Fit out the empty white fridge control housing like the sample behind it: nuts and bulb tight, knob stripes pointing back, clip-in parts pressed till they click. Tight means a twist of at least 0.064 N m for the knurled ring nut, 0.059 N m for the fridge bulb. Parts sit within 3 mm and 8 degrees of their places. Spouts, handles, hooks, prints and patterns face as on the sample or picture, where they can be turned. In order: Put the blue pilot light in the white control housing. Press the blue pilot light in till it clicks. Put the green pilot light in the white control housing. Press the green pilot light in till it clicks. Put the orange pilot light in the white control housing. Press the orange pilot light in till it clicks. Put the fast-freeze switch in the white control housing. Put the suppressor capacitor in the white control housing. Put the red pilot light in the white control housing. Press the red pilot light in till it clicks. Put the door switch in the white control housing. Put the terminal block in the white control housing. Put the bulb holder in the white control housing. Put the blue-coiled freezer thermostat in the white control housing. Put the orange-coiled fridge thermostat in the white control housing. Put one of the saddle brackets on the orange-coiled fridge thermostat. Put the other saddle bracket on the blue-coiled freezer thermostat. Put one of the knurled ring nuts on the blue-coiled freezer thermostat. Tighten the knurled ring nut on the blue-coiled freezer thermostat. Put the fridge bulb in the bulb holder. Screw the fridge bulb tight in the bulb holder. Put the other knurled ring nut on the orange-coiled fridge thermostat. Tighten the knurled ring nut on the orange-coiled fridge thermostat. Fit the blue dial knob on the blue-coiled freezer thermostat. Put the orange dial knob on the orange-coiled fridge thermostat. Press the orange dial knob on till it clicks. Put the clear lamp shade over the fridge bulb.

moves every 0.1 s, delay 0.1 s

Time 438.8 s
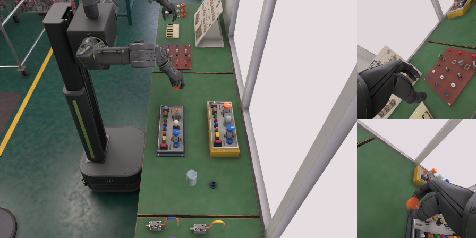C547 R500746534501600499594499466025t513520604i520557606m506558605r491536547l482535543e468663476 L486724659500600499403500525036t513485605i520436606m506436605r491466555l482467550e399699695

B498453500
B499464500
B500480501
hold
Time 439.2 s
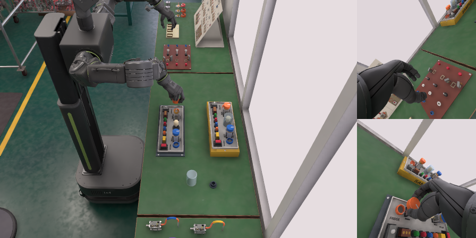C547 R499747511500600500594500466025t513520604i520557606m506558605r491536547l482535543e468663457 L486723635500600501403500525036t513485605i520436606m506436605r491466555l482467550e398699675

R499499505
hold
hold
hold
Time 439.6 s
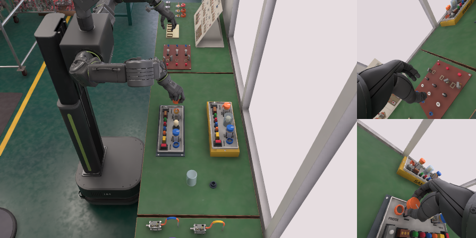C547 R499746513500600499594499466025t513520604i520557606m506558605r491536547l482535543e468663456 L486724637500600500403500525036t513485605i520436606m506436605r491466555l482467550e398699674

hold
hold
hold
hold
